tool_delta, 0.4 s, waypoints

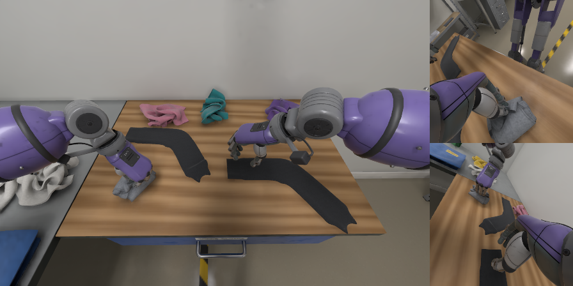R 83 389 271, -1 100 1, -87 -1 49, 35, tips 15 22 125, 21 71 125, 4 71 125, -13 72 121. L -234 452 235, -31 94 12, -88 -34 33, 0, tips 16 -40 125, 22 -53 126, 3 -46 125, -13 -47 122. Base. Head 0 50. Camera 1303, 0 77 64, 100 0 0

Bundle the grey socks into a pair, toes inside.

R500500500500500500501t500500500m500500500r500500500 L508492503505497509501t502469484i497520491m502508495r500500500 B500500500 E500499
